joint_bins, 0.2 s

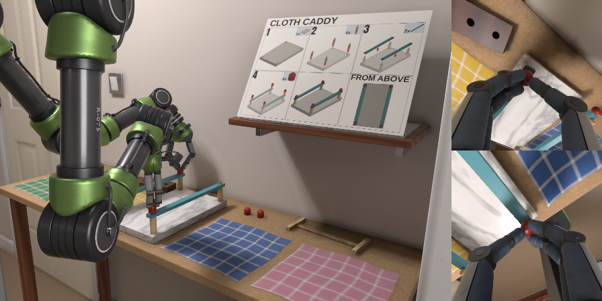R joints -23 -17 134 21 -83 150, 348 -65 117, 0 0 -100, -54 -84 0, 4, tips 0 -11 145, 12 11 146, -12 11 146. L joints -6 26 83 31 -83 130, 651 106 116, 1 0 -100, 51 -86 0, 5, tips 0 12 145, 12 -10 145, -12 -11 145. Torso joints 665. Base. Camera -331 -792 501, 79 56 -24, 58 -81 1

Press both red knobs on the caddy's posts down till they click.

128 127 127 128 129 127 2 128 128 128 128 128 128 128 128 128 129 128 127 128 129 127 0 128 128 129 128 129 128 128 129 128 128 128 128 128
